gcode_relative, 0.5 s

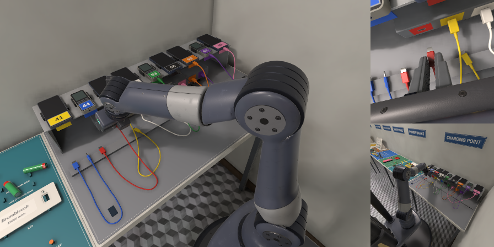R 580 164 85, 52 -2 -85, -4 -100 -1, 11. Base. Camera 59 309 597, 52 -44 -73, -66 -75 -2

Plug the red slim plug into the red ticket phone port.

G91 G1 X26.6 Y-36.6 Z46.1 A-0.2 B0.0 C0.0 S0.0
